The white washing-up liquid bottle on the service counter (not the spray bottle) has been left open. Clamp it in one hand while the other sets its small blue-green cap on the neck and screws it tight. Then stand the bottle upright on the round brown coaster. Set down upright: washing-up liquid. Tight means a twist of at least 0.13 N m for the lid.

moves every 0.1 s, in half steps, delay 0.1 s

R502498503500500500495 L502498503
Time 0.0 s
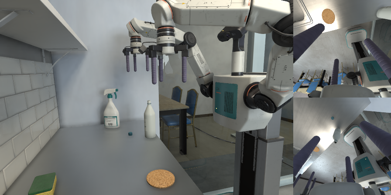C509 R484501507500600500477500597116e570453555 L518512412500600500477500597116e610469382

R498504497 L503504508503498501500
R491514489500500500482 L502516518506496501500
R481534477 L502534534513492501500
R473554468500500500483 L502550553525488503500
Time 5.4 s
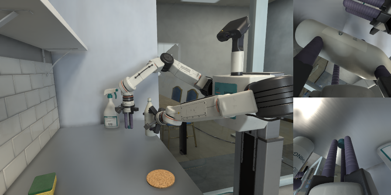C509 R470578492500600500404500471023e535483561 L500571485454534582442419501088e593520360

R502374499500430500500e507492512 L520496405
R501376502502420499500e503500508 L519498403
R503374501502410499500e499500498 L520498405
R509376492502402499500e498500485 L520498405
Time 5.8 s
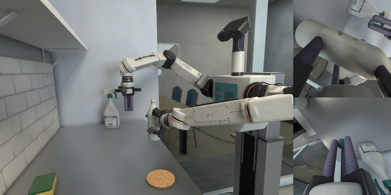C509 R470550491500600500434500425023e537481564 L505571464455533583442419501088e611524352

R523392469500396500500 L522498404
R538412441500394500500 L522498406e565522483
R552446418502392499500 L519498417e554520488
R562478402502392499500 L515498429e538514493
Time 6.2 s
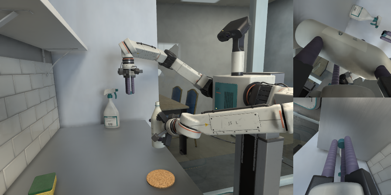C509 R476528482499600500507500400023e537481557 L509571443454533582442418501088e626529348

R566496398502392499500 L510498451e520508497
R567502399499392498500 L506498472
R568502398499394498500 L504496491
R568500398497400499500e494538414 L502496499
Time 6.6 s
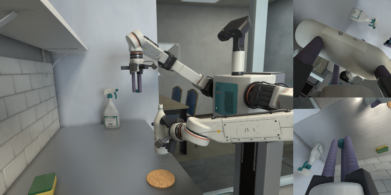C509 R490527459500600501578500437023e535486542 L511571433455533583442419501088e631530347

R569498395497408499500e501540407
R567500396500414500500e513536400
R563500404500428500500
R557500414498444501500
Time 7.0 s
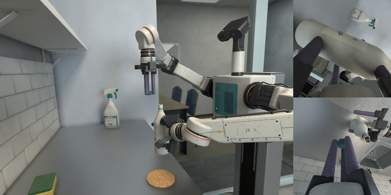C509 R505527436500600501600500501023e538492522 L511571433455534583442419501088e631530347

R543498440498464501500
R527498464498478501500
R512498485
hold
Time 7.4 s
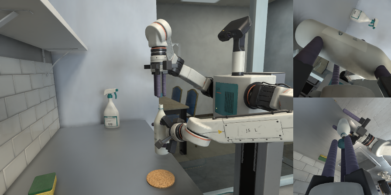C509 R513528423500600501596500526023e542494512 L511571433455534583442419501088e630530347

hold
hold
hold
hold
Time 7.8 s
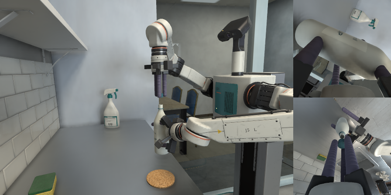C509 R512528423500600501597500526023e542494512 L511571433455534583442419501088e630530347

R505496504 L504496502
L504494502
hold
hold
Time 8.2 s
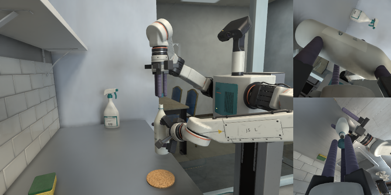C509 R513527423500600501597500526023e542494513 L511571433455534583442419501088e631530347

hold
R503512505
R503526505497500499500
R502530503
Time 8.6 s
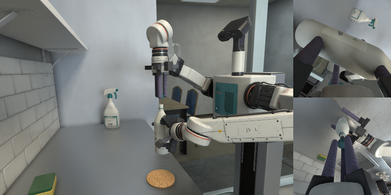C509 R513530423500600500597500526023e540495514 L511571433455534583442419501088e631530347

R502528503
R502524503
R504520502e491522496
R504516502
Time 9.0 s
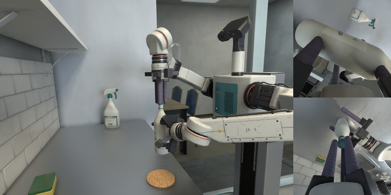C509 R513536423500600499597500526023e537498516 L511571433455534583442419501088e631530347

R502514503500504500500
R500506504500526500500
R503502505500554500500
R503502505500578500500 L501494502498500501500
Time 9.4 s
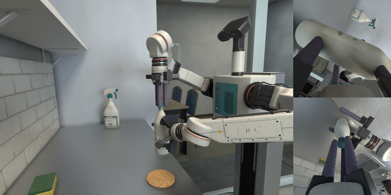C509 R513538423500600500600500506023e537497517 L511571433455534583442419501088e631530347

R502502503500592500500e516476495
R502502503500598500500 L501492502
R504502502502598499500
R504502502502598499500
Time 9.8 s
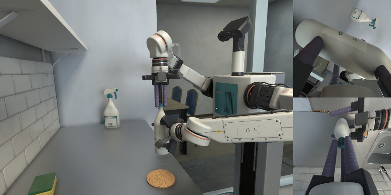C509 R513538423500600500579500439023e542490517 L511571433455534583442419502088e630530347

R504502502500600500500e520478490
R505502504500600500500
R503504505500600500500
R502504503500600500500
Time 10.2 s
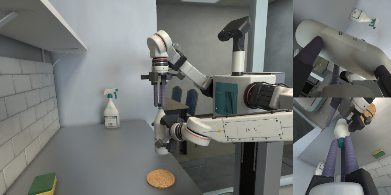C509 R513538423500600500517500401023e547483516 L511571433455534583442419502088e630530347

R504504502500600500500e524486482
R504504502500600500500 L503494501
R504504502500598500500
R503502505499598498500
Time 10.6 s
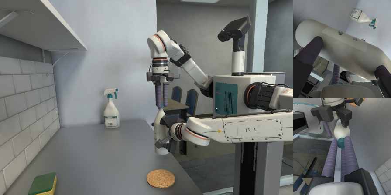C509 R513538423500600500445500416023e553478514 L511571433455534583442419502088e630530347

R505504504499590498500
R504504502500580500500
R504504502500576500500e509502485
R504504502500574500500e496508493
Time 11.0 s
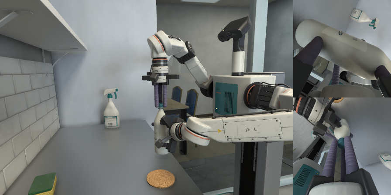C509 R513538423500600500407500464023e558475512 L511571433455534583442419502088e630530347

R502504503499572498500e489510497
R503504505499572498500e496508493
R503504505500574500500e496508493
R504502502500574500500
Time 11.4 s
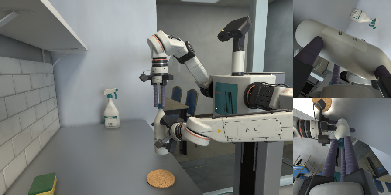C509 R513538423500600500402500518023e557475512 L511571433455534583442419502088e630530347

R504502502499572498500e496508493
R504502502500572500500e495510496
R502502503500574500500e493510497
R502502503499574498500e493510497
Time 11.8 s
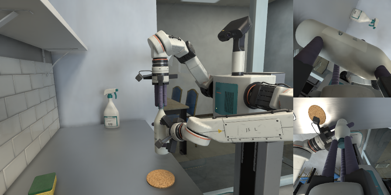C509 R513538423500600500425500567023e558475512 L511571433455534583442419502088e631530347

R503502505499574498500e495510496
R503500505500574500500e497508495
R502500503500572500500e497508495
R502500503500572500500e496508493
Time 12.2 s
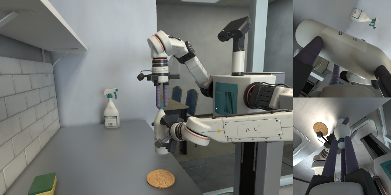C509 R513538423500600500470500595023e558475512 L511571433455534583442419502088e630530347

R502502503500572500500e497508495
R502500503497570499500e499506494
R502500503498566501500e497508495
R503500505500558500500
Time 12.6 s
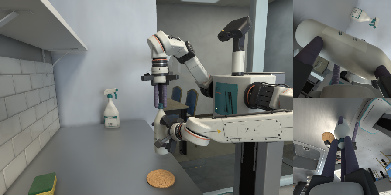C509 R513538423500600500519500598023e557475512 L511571433457534584442419503088e630530347

R502500503500550500500e493510493
R502500503500540500500
R502500503500534500500
R502500503500526500500
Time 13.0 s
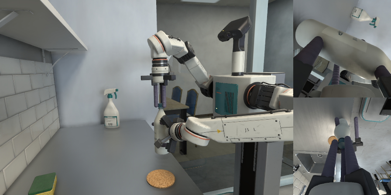C509 R513538423500600500546500589023e558475512 L511571433456534583442418503088e630530347

hold
hold
hold
R502500503500502500523
hold
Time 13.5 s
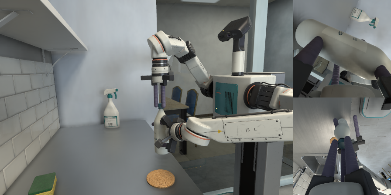C509 R513539423500600500551500586023e558475511 L511571433456534583442419502088e630530347

hold
hold
R502490503
R502480503
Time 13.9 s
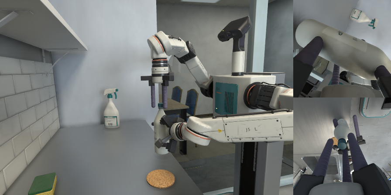C509 R513539423500600500551500586046e558475511 L511571433455534582442419502088e631530347

R505462508e497502499
R511442517
R520436532 L501496497
R532446551 L500496486
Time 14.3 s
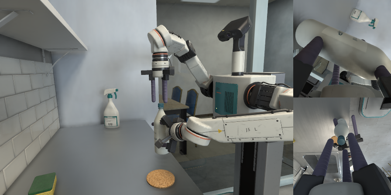C509 R514529425500600500551500586046e560471515 L511571433455534583442419502088e631530347

R534464554 L499496468
R527478542 L495496447
R518490524 L491498425
L488498406
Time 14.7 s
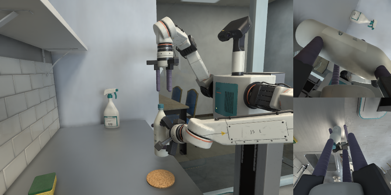C509 R520522435500600500551500586046e564463524 L510571424455534582442419502088e633530347

R502498503 L489498400
L489500403
L491506421
L494514445
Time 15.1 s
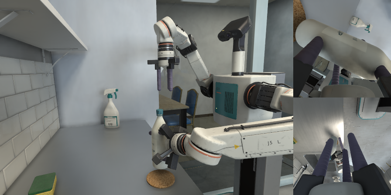C509 R520522435500600500551500586046e564463524 L508571402455534583442419501088e633531347

L497518469
L499516487
L501510497
hold
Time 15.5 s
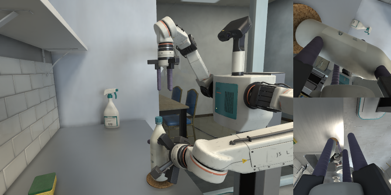C509 R520522435500600500551500586046e564463524 L507576395455534583442419502088e631531347

hold
hold
L502498503500500500527
hold
